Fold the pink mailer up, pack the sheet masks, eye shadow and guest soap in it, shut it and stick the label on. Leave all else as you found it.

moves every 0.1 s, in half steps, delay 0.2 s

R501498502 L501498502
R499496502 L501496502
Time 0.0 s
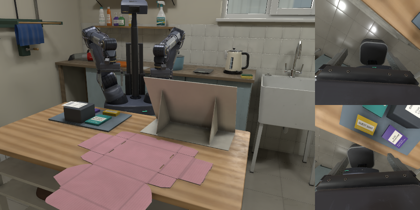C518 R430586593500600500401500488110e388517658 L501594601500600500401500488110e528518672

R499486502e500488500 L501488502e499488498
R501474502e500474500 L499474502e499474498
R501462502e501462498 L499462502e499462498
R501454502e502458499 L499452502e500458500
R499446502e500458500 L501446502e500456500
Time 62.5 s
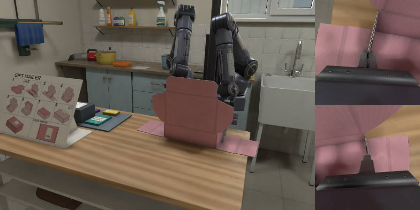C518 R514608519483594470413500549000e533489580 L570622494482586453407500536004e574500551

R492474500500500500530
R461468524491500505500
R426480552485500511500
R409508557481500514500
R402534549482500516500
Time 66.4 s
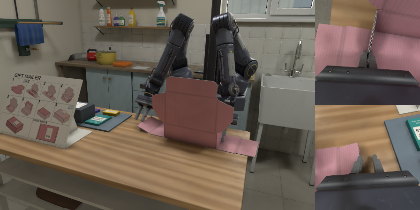C518 R475616538463576447414494551028e529500568 L569622494480586453407499538003e575499550

R522480491
R495498504e485498500
R466522519499496498500
R464554517496490493500
R481572508494486487500
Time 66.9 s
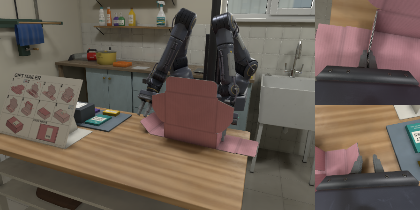C518 R477610537463576447414494551029e531495573 L569622494480586453407499538003e574499550

R506548498490490482500
R527510494489494476500e444502509
R542478487484498469500e448470537
R555466483483498464506e444460551
R566468478481496460500e445470546
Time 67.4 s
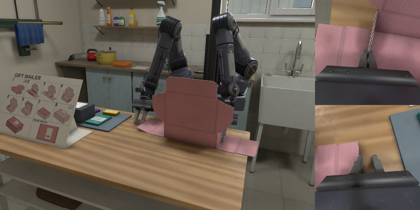C518 R474622538475576440411505544029e513503567 L569622494480586453407499538003e574499550

R575480471481494458520e449490530
R579498465481494458500
R576510460483496459526
R558504465479498452500
R545492469473498446500
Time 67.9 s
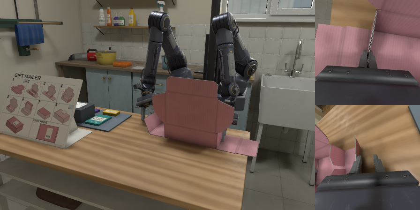C518 R486614533501568426420545540040e498497577 L570622494480586453407499538003e575499550

R538488474472498444500e430558498
R538488474473498447497e445560490
R530482482484500469500
R524474489496500493500
R529468487508500519500
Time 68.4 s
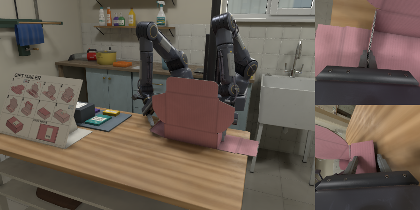C518 R498613525529543414450583525054e482510576 L570622494481586453407499537003e574499550

R536468483517500536503
R545472478526500551500e619412512
R549480477531500560509e648420511
R549486477533500567500e658436512
R546494480533500567511e666460510
